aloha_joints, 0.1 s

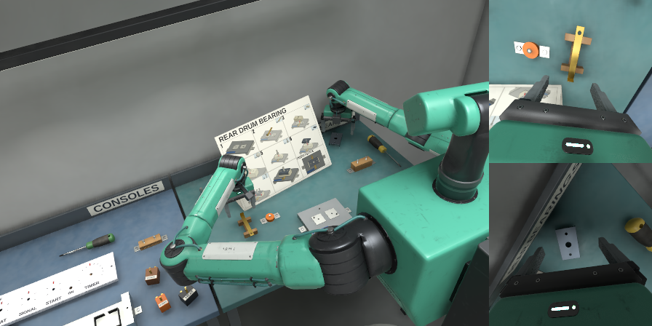R joints 67 13 -48 42 -139 92 60, 815 -235 55, 9 -9 -99, -67 -74 1, 110. L joints 62 51 -69 97 -107 91 -138, 595 308 56, -1 0 -100, 2 100 0, 85. Torso joints 681. Base. Camera -304 523 1074, 73 -21 -66, -37 -92 -12
[1.078, 0.883, -1.208, 1.694, -1.870, 1.583, -2.411, 0.77, 1.164, 0.219, -0.831, 0.733, -2.424, 1.598, 1.055, 1.00, 0.681, 0.000, 0.000, 0.000]

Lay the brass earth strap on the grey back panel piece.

[1.056, 0.875, -1.218, 1.674, -1.888, 1.553, -2.421, 0.41, 1.164, 0.219, -0.831, 0.734, -2.424, 1.598, 1.055, 1.00, 0.681, 0.000, 0.000, 0.000]
